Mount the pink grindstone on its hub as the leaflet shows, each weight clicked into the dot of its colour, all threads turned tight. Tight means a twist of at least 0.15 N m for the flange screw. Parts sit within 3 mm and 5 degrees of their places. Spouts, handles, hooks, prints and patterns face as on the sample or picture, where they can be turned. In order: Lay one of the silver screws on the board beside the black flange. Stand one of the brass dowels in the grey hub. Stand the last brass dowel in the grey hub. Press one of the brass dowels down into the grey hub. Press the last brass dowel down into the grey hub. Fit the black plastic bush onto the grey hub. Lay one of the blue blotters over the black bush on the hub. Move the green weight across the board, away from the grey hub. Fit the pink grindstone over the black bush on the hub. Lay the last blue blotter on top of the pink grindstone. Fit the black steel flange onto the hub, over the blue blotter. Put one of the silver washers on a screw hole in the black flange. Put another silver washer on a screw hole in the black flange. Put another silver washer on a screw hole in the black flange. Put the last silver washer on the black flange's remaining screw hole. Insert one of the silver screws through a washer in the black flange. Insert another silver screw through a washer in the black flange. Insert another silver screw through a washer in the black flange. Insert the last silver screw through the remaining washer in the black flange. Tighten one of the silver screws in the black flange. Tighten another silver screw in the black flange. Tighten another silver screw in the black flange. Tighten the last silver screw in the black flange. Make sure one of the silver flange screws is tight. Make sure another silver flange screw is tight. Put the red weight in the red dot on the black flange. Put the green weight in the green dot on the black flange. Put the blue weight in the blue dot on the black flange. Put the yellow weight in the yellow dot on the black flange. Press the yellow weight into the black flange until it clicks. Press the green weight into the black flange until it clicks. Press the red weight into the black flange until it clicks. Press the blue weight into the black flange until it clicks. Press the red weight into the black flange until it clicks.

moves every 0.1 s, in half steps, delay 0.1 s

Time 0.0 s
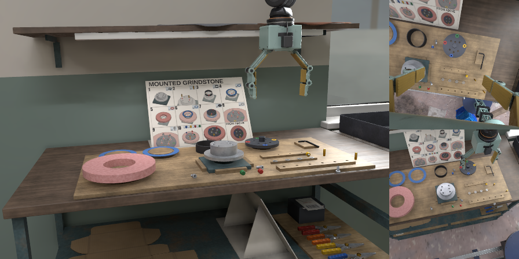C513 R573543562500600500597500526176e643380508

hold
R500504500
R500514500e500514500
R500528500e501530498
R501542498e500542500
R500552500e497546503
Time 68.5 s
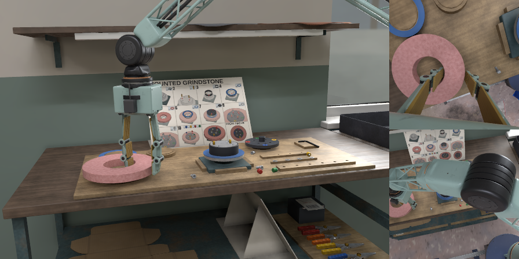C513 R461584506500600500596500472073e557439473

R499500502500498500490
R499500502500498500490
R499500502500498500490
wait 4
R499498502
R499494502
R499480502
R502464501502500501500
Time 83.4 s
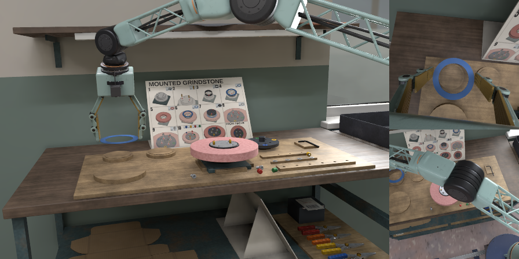C513 R432573559493597525598502520133e546469491

R608486499492548499500
R614494494493550497500
R618498484493550495500
R620498479494552493500
R622500473494554493500
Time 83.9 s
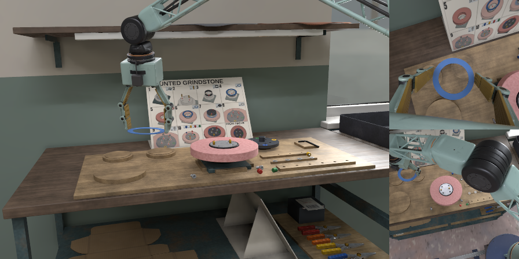C513 R461566559501598522597505476133e560444491

R623500467496552494500
R626500457497552492500
R627498451497552490500
R627500445497552490500
R627500438499552491500
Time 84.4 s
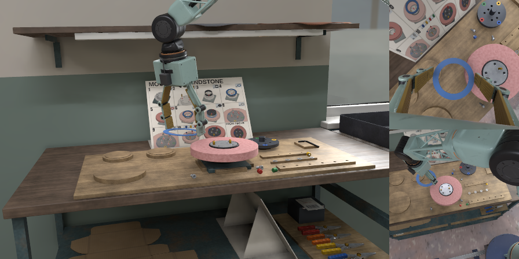C513 R495565549511598517575503433133e576424487

R619502437500548489500
R604506444500540489500
R572510460499528491500
R543512474498518493500
R518512488
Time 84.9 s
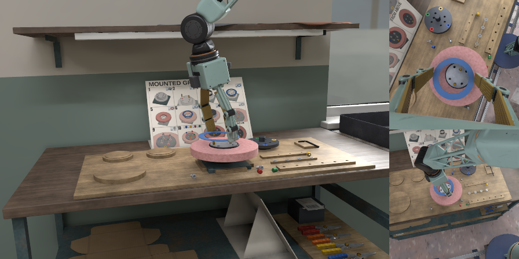C513 R523566534520597513544503410133e588411480

R505512498
hold
R499502502500502500500
hold
hold
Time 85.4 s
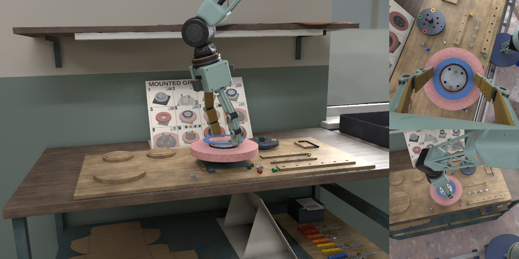C513 R526568533523597511540501409133e587412481

hold
R500502500
R498506499
R499512497
R501516498
R500514500
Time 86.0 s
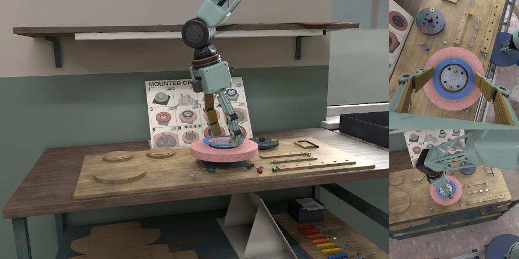C513 R526570533523597511540501408133e586412481

R500510500
hold
hold
R500500500500500500500
hold
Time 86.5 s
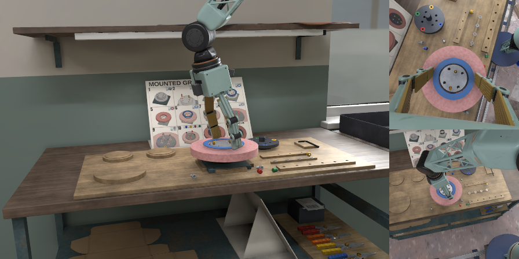C513 R526572533523597511540501408133e585413482

R500500500500498500510
hold
R502500501500500500500
hold
hold
R502496505500498500500
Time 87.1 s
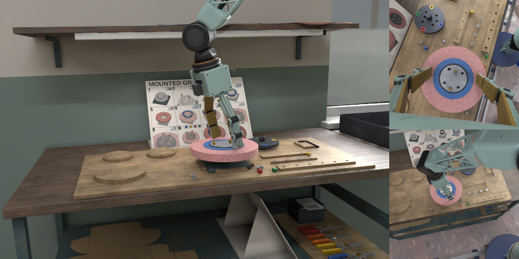C513 R526572533523597511541501409144e585413482

R509488514500492500500
R525478536497478501500
R542474557497464503500
R559480579496452505500
R569488592498442506500
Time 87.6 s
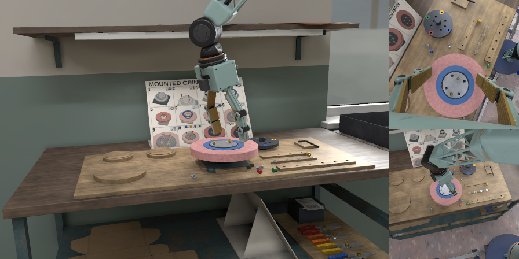C513 R531568540521597513554500416144e591410484

R574494602500438504500
R574496602502436501460
R574500602504436500460
R574504600507438498460
R569514592507444498460
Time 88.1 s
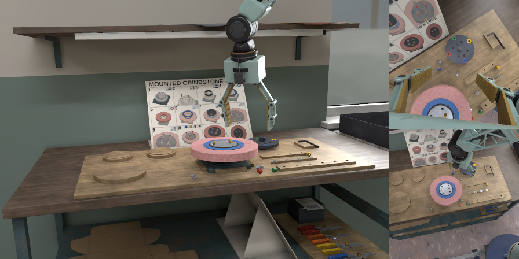C513 R550567567508598519591501460141e608403494

R557524578507452498460
R538532556507466498460
R522534530507482498460
R507526514505492498460
R503512503503498497466
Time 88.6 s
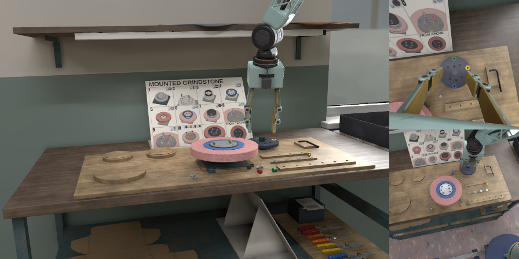C513 R563573585499597524600502497070e617404504

R500504500
hold
R498502499
hold
hold
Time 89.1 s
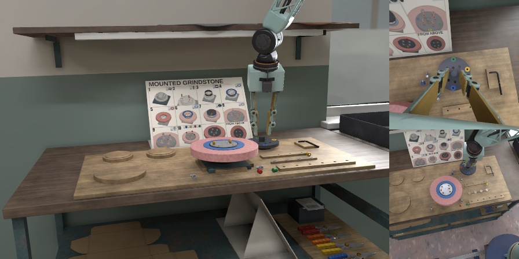C513 R563575585500597526600500498036e616405505

hold
R502502501
R501504503
R499512502
R499518502
R499520502
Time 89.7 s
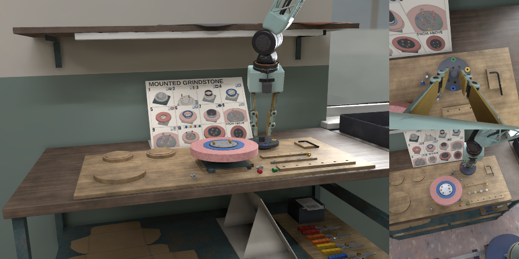C513 R563576585500597526600500498036e615406506

R499518502
R500514500
R500510500
hold
hold
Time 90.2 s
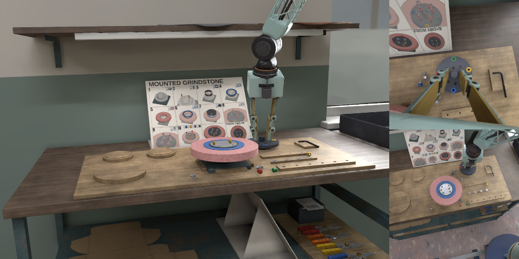C513 R563580586500597526600500498036e613408508

R500498500500500500464
hold
hold
R500500500
hold
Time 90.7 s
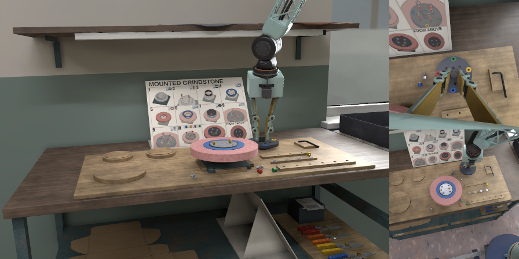C513 R563580586500597526600500498024e613408508

hold
R496494494499504502500
R490484487499510502500
R477458472497524503500
R464432454495540502500
R447406432495556502500
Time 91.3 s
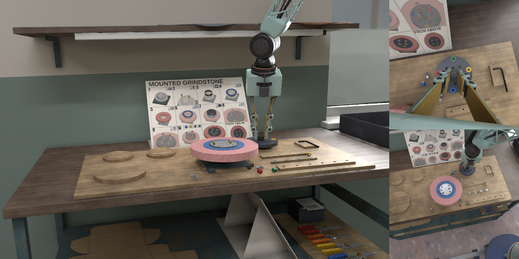C513 R561577583501597524599501489023e613407505

R435402420496566505500
R431418413496570505500
R431446415497572503500
R431472413496572500500
R429486412498572499500
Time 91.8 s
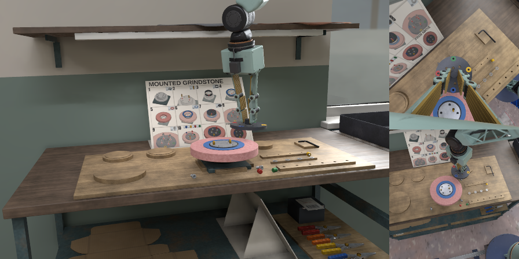C513 R546558562513598515575501434023e607402491

R431494413501572498500
R433494413501572496500
R438498422501564496500
R447502432501554496500
R464506454501538496500
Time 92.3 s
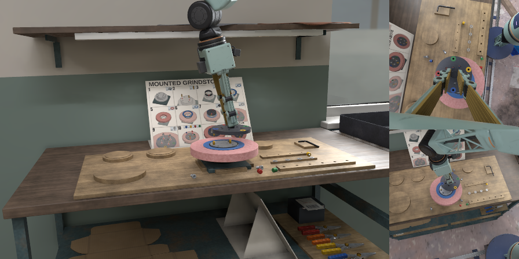C513 R528557539523597504519500402023e593409485

R479506472501522498500
R490504487500510500500
R497500497499504502500
hold
R500494500
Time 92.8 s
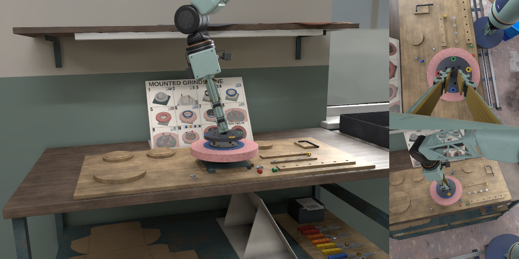C513 R523559532526597500499501400023e587413484

hold
hold
hold
R500498500
R500500500
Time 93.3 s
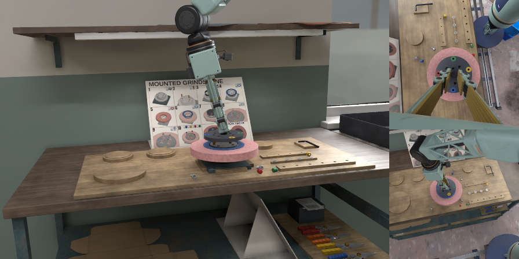C513 R523559532526597500499501400023e587412484

R500508500
R498512499
R498518499
R500516500
R500510500
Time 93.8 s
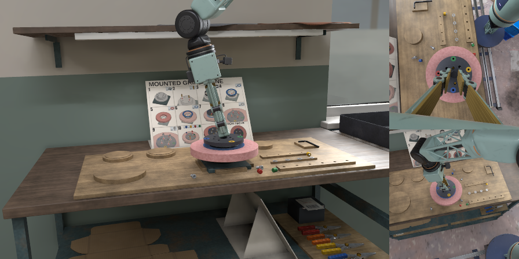C513 R523563532526597500499501400023e586414485

R500502500
hold
hold
R500502500501500498510
hold
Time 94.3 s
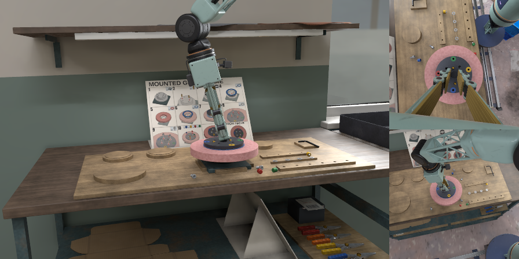C513 R523565532526597500499500400023e585415485

hold
hold
hold
hold
R500496500
R500490500
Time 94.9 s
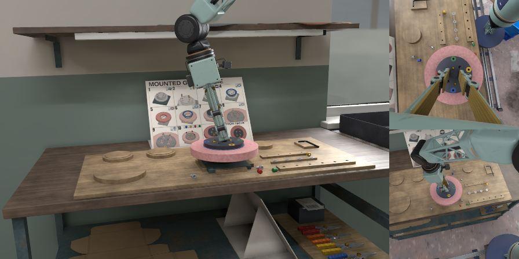C513 R523566532526596500499500400034e584415485

R507478498501500503500
R518466498500498504500
R543462500499492508500
R571476500497486514500
R600496498495484517500
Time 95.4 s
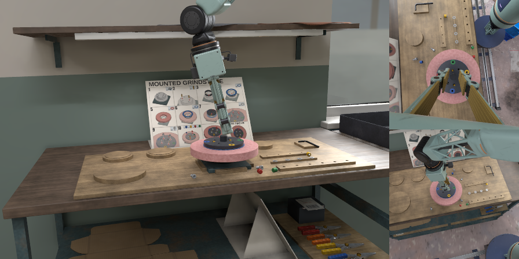C513 R527559532523597501501501400034e591409483

R617518499496480520500
R618542499496480520490
R608558498497482518500
R584564499499486514500
R554556500499490508500
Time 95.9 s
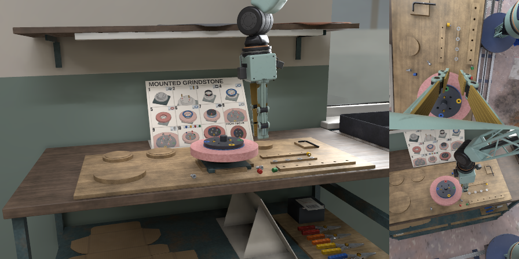C513 R556567532504600500519500402026e615395483

R528540500
R509524499501498498500
R501510498
hold
hold
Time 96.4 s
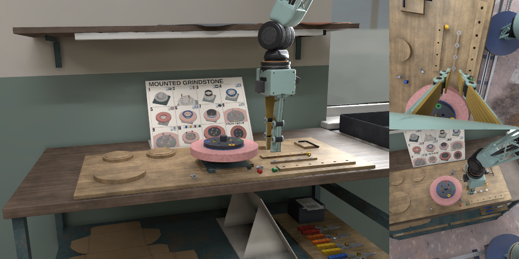C513 R564576532500600501524501403024e616396487

hold
hold
hold
R500504500
R502510501
R501522503
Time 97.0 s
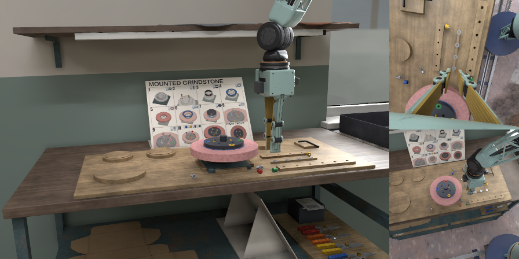C513 R564577532500600501524501403024e616396487

R499532504
R499538504
R501536503
R499524502
R500512500
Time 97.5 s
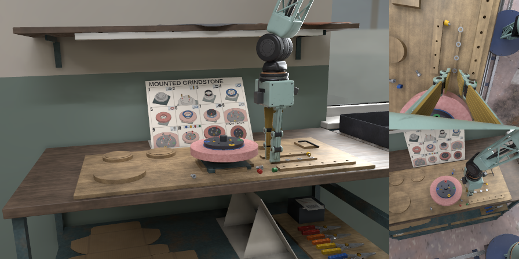C513 R564585533500600500524500403024e611400491

hold
R500502500
hold
R500500500500500500487
hold
hold
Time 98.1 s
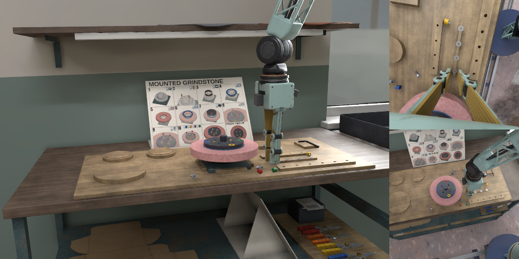C513 R564586533500600501524501403018e610401492

hold
hold
R500500500500500500494
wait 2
R500494500
R500482500
R500458500
R496434499498498499500
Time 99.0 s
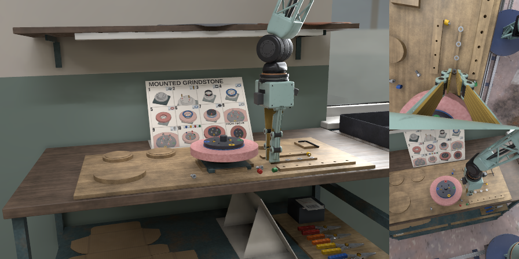C513 R564585533500600501524501403015e611400491

R478412496498486499500
R456404491498472499500
R425410483498452499500
R399426477498432499500
R381458475500422500500
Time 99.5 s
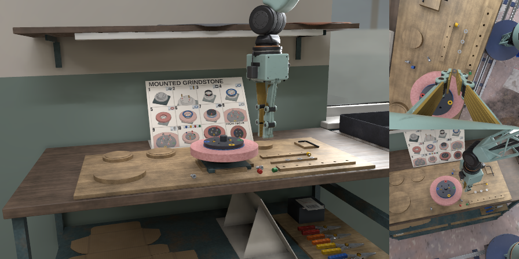C513 R555562531500600500543501410015e619392480

R375484474499418502500
R381508475499422502500
R397522479499432504500
R425534483498452506500
R455536489498472506500
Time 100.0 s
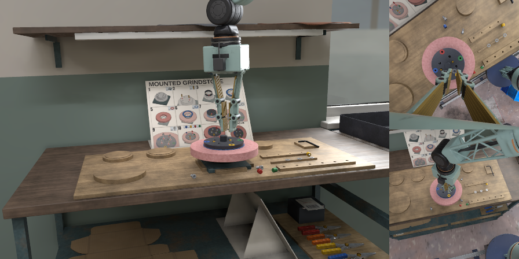C513 R525558524502600501591498459015e602400477

R481528495500486504500
R494516500
hold
R500504500
hold
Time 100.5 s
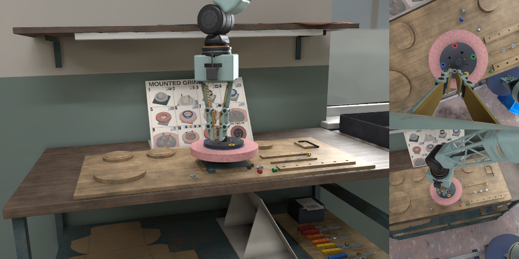C513 R519564523500600500596500472015e597403478

hold
hold
R500502500
R500506500
R500512500
R501516498
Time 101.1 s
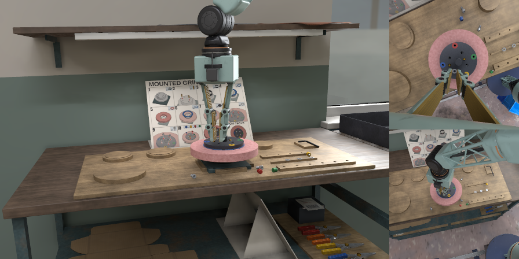C513 R519565523500600500596500472015e597404479

R501514498
R500508500499500502500
hold
hold
hold
